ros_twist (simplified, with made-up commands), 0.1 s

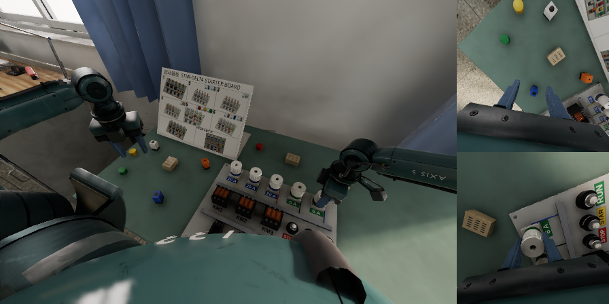R 465 -130 51, 0 0 -100, -99 14 0, 38. L 302 448 171, 2 -1 -100, 65 -76 2, 52. Base. Head 25 47. Camera 102 34 548, 62 29 -73, 42 -91 0

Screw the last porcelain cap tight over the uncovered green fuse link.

right_twist: {linear: {x: 0.000, y: 0.000, z: 0.000}, angular: {x: 0.00, y: 0.00, z: -0.03}}
right_gripper: {position: 0.048}
left_twist: {linear: {x: 0.000, y: 0.000, z: 0.000}, angular: {x: 0.00, y: 0.00, z: 0.00}}
left_gripper: {position: 0.052}
cmd_vel: {linear: {x: 0.000, y: 0.000}, angular: {z: 0.00}}
head: {pan: 0.00, tilt: 0.00}
